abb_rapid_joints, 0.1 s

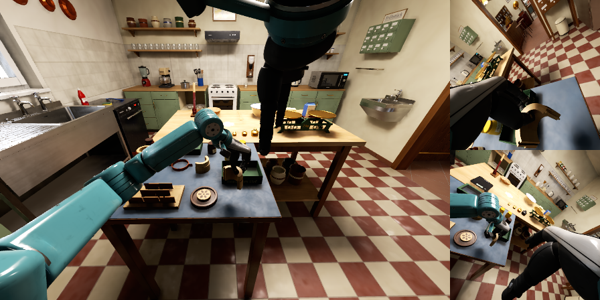R joints 137 4 -76 90 -88 104 -94, 407 47 376, 0 0 -100, 100 0 0, 96, tips 15 -12 123, 21 106 124, 4 106 125. L joints 76 33 -50 94 62 -81 12, 590 143 133, 1 0 -100, -82 58 -1, 6, tips 15 -34 124, 24 -56 125, 6 -56 125. Torso joints 275. Camera 165 33 474, 80 31 -51, 36 -93 0
T_ROB_R: MoveAbsJ [137.5,4.3,-76.0,90.1,-88.1,104.2,-93.8], vmax, fine, tool0;
T_ROB_R: g_MoveTo 96.0;
T_ROB_R: Set_thumb [15.0,-12.0,123.1];
T_ROB_R: Set_index [21.2,105.6,124.3];
T_ROB_R: Set_middle [4.0,106.3,125.3];
T_ROB_L: MoveAbsJ [76.2,33.3,-49.7,93.5,62.4,-80.6,12.2], vmax, fine, tool0;
T_ROB_L: g_MoveTo 6.4;
T_ROB_L: Set_thumb [15.3,-34.4,124.0];
T_ROB_L: Set_index [23.7,-55.9,125.2];
T_ROB_L: Set_middle [6.3,-55.6,125.3];
Set_torso [274.8];

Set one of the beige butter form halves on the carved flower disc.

T_ROB_L: MoveAbsJ [76.0,36.8,-48.6,98.0,59.2,-83.8,21.2], vmax, fine, tool0;
T_ROB_L: g_MoveTo 0.0;
T_ROB_L: Set_thumb [15.7,-43.7,121.0];
T_ROB_L: Set_index [22.8,-51.5,123.5];
T_ROB_L: Set_middle [6.2,-51.3,123.4];
